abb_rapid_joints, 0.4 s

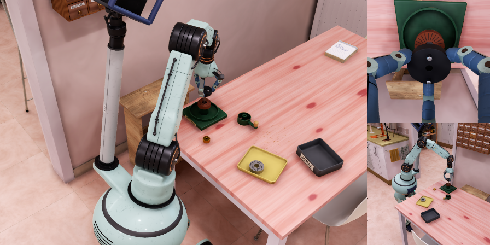R joints -32 17 98 -8 55 -113, 403 254 885, 0 0 -100, -86 50 0, 50, tips 0 -32 146, 29 16 146, -30 17 146. Torso joints 143. Base. Camera -628 -840 2056, 48 57 -67, 77 -64 0
MoveAbsJ [-32.4,17.2,98.4,-7.9,54.8,-113.4], vmax, fine, tool0;
g_MoveTo 50.4;
Set_thumb [0.0,-32.0,146.2];
Set_index [29.0,16.2,146.2];
Set_middle [-29.9,16.9,146.2];
Set_torso [143.4];
Set_base [0.0,0.0,0.0];

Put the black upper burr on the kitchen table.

MoveAbsJ [-28.1,11.2,100.5,-6.6,58.2,-118.7], vmax, fine, tool0;
g_MoveTo 35.6;
Set_thumb [0.0,-22.9,143.2];
Set_index [15.0,8.4,141.5];
Set_middle [-16.3,9.4,141.7];
Set_base [-0.1,0.0,0.0];
